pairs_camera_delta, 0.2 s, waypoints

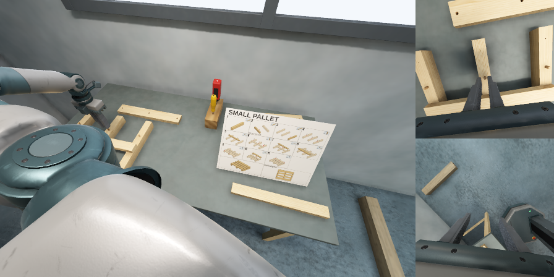R 657 350 301, 0 59 81, -88 39 -28, 76. L -537 -69 843, 0 59 81, 96 21 -15, 16. Base. Head 37 54. Camera 728, 0 -59 -81

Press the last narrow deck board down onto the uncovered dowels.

R: position x=+1 y=+3 z=-1 rotation rx=+0.1 ry=-0.8 rz=-0.2 | L: position x=+57 y=+14 z=-28 rotation rx=-0.1 ry=+3.9 rz=+5.3 | base forward=+0 left=+0 turn_left=+0.0 | head pan=-0.3 tilt=+0.0
